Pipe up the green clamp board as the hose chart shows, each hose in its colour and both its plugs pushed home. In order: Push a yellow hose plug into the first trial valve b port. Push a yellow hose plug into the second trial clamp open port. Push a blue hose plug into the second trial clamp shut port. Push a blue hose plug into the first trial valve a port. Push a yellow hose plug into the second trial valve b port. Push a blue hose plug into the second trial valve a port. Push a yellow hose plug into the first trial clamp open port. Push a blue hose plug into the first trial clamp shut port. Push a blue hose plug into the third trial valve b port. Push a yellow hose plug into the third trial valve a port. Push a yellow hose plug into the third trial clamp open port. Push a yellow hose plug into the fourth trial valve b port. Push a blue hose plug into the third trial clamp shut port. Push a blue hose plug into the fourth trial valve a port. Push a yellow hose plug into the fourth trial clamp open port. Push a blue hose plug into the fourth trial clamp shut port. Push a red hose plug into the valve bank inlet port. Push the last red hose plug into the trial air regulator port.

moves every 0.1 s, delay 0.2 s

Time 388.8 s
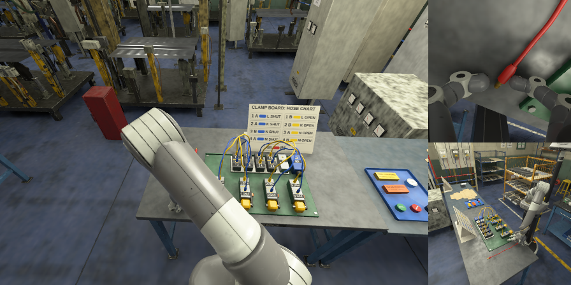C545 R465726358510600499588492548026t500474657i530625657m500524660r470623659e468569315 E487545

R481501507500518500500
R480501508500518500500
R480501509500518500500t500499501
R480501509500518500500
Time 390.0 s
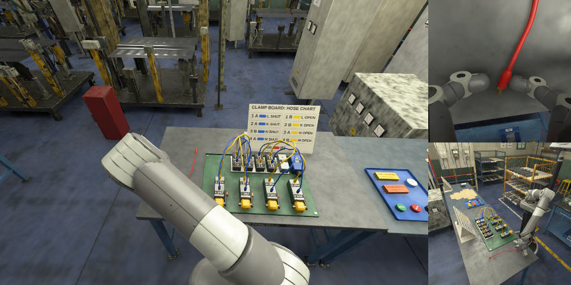C545 R445725367504600493595494469027t500473659i530625657m500524660r470623659e458580310 E487545

R504494501501510502500t500501499
R502497501
hold
hold
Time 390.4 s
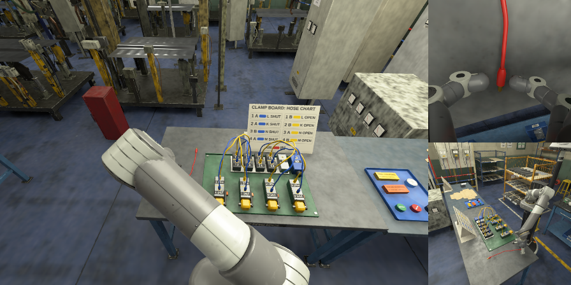C545 R447722368500600494587497451027t500473658i530625657m500524660r470623659e459577310 E487545

R501505498500501500500
R502510497500502500500
R502511496
R501508497500501500500
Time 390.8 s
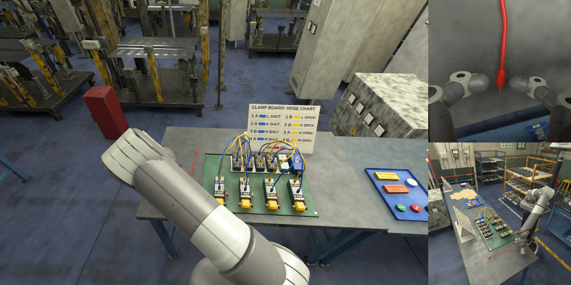C545 R448723367500600494587497450027t500474658i530625657m500524660r470623659e459578310 E487545

R500504498
hold
R500501500
hold
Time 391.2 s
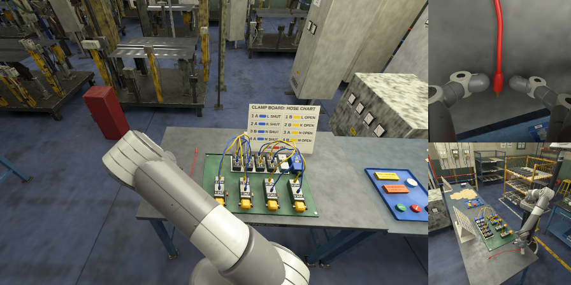C545 R448726366500600494586497449027t500474658i530625657m500524660r470623659e458579311 E487545

Rt500504500m500496500r500502498
Rm500495500
Rt500504500m500495500
Rt500503500m500495500
Rt500503500m500495500
